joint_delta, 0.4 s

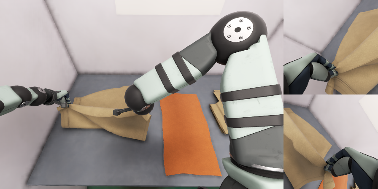R joints 130 13 52 124 67 13 33, 465 -117 1023, 0 0 -100, 95 -31 0, 0, tips 12 32 104, 18 42 106, 4 43 105, -10 39 103. L joints 116 25 29 81 15 -5 -44, 641 206 968, 1 0 -100, -95 32 -1, 0, tips 14 -31 105, 18 -43 106, 4 -41 104, -11 -38 102. Torso joints 794. Base. Head -17 49. Camera 132 -23 1524, 63 -19 -75, -29 -96 0

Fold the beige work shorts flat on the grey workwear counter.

R497500499494498500494500t507540474i497474485m501487493r500500500 L495497501491499496500500t506460474i496526485m501511493r500499500 B499500500 E500500
